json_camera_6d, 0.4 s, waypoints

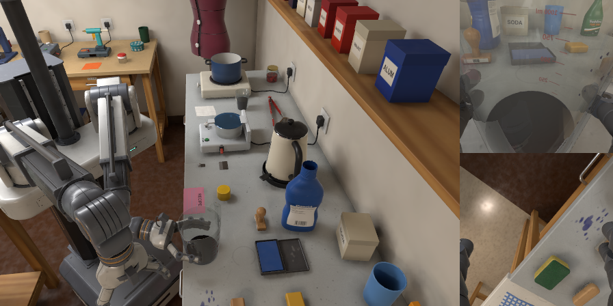R -199 293 633, 0 78 62, 70 -45 56, 126, tips 0 -75 146, 12 74 147, -12 74 147. L -86 265 903, 97 22 0, -14 62 -77, 101, tips 0 56 146, 12 -63 147, -12 -62 147. Camera 826, -1 -78 -62
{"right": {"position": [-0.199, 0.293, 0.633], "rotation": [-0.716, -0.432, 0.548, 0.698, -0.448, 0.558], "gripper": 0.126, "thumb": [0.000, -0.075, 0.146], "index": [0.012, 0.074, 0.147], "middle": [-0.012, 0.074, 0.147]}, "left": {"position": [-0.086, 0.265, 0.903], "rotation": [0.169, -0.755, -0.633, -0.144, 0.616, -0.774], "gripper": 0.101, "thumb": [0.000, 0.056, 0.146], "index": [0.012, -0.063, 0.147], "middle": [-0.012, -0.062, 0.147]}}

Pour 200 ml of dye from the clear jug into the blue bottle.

{"right": {"position": [-0.199, 0.293, 0.633], "rotation": [-0.723, -0.426, 0.544, 0.691, -0.451, 0.566], "gripper": 0.126, "thumb": [0.000, -0.075, 0.146], "index": [0.012, 0.074, 0.147], "middle": [-0.012, 0.074, 0.147]}, "left": {"position": [-0.087, 0.264, 0.903], "rotation": [0.169, -0.755, -0.634, -0.144, 0.617, -0.774], "gripper": 0.109, "thumb": [0.000, 0.061, 0.147], "index": [0.012, -0.067, 0.148], "middle": [-0.012, -0.066, 0.148]}}
